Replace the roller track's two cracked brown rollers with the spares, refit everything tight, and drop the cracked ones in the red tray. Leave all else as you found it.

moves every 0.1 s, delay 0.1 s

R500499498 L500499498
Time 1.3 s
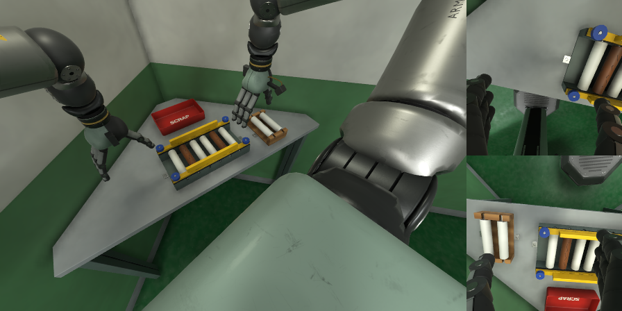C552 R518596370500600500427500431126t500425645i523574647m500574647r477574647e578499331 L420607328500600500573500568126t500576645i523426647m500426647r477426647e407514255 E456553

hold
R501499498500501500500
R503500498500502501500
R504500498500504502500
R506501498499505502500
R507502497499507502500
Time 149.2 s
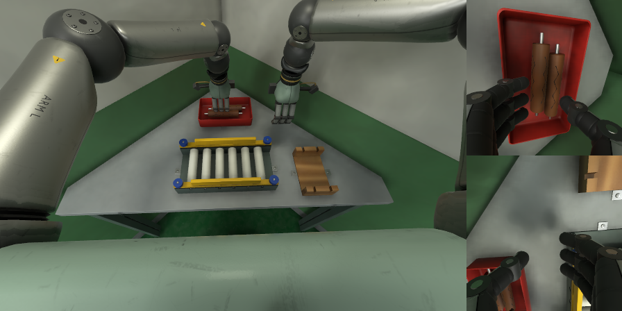C559 R542621366500600500503500400040t500471644i523528647m500528647r477528647e589523313 L488629393500596529498471596040t500529645i523472647m500472647r477472647e441536319 E498559

L476472473
R499499499 L472479469
L472483471
L477486475
L484490482
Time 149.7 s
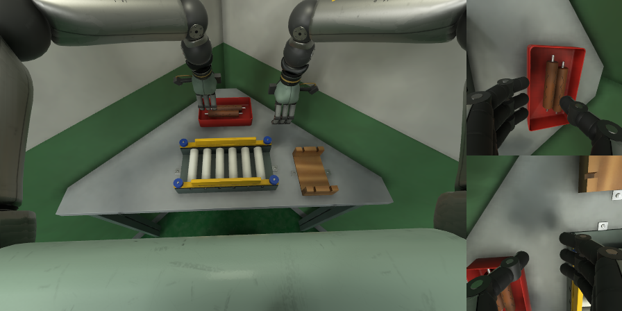C559 R543621366500600500503500400040t500471644i523528647m500528647r477528647e590523314 L475615379501596529498471596040t500529645i523472647m500472647r477472647e417524313 E498559

L490494488
L495496494
hold
hold
hold
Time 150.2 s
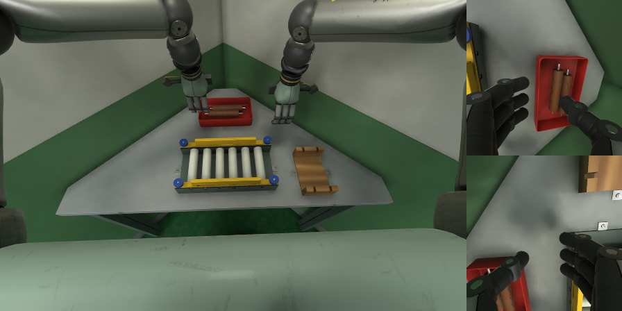C559 R543621366500600500503500400040t500471644i523528647m500528647r477528647e589523314 L471613375500596528498472596040t500529645i523472647m500472647r477472647e414522311 E498559

hold
hold
hold
L500500499
hold
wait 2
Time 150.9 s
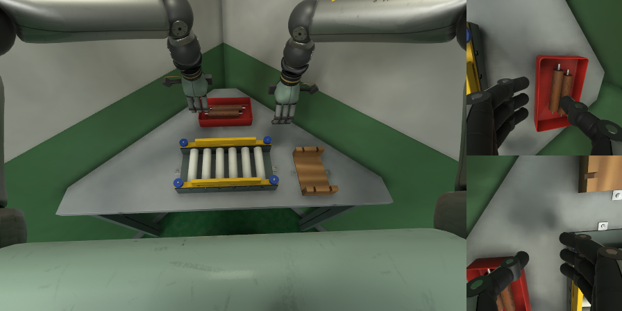C559 R543621366500600500503500400040t500471644i523528647m500528647r477528647e590523314 L471613375500596528498472596040t500529645i523472647m500472647r477472647e414523311 E498559

hold
hold
hold
hold
hold
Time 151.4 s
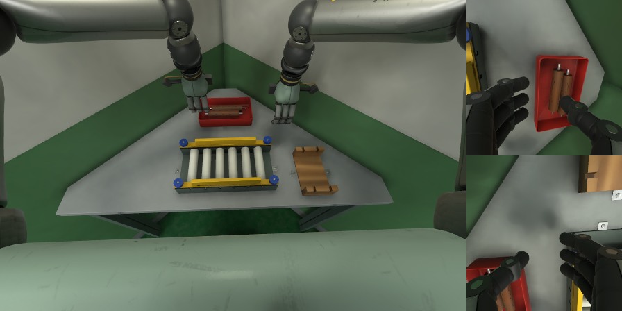C559 R543621366500600500503500400040t500471644i523528647m500528647r477528647e590523314 L471613375500596528498472596040t500529645i523472647m500472647r477472647e414523311 E498559

hold
hold
hold
hold
hold
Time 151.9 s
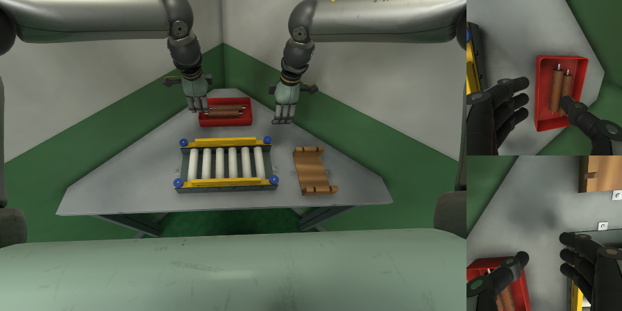C559 R543621366500600500503500400040t500471644i523528647m500528647r477528647e590523314 L471613375500596528498472596040t500529645i523472647m500472647r477472647e414523311 E498559

done
